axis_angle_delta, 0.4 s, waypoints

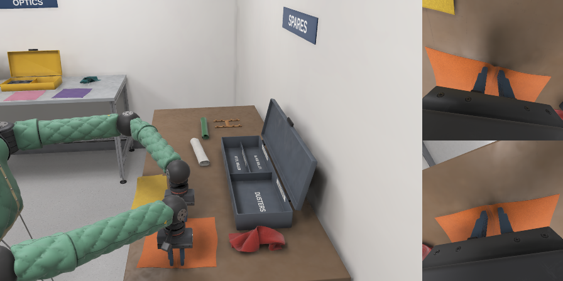R 844 -307 814, 0 1 -100, -100 3 0, 24. L 852 -72 814, 0 0 -100, 100 -3 0, 24. Base. Camera 928 -1254 1686, 4 91 -42, 100 -5 -2

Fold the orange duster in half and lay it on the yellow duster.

right position: 0.0 0.0 -0.2; rotation: -0.61 -0.79 0.01 0.4; gripper: 1.5
left position: 0.0 0.0 -0.2; rotation: 0.78 0.63 0.01 0.1; gripper: 1.4
base: 0.0 0.0 0.0
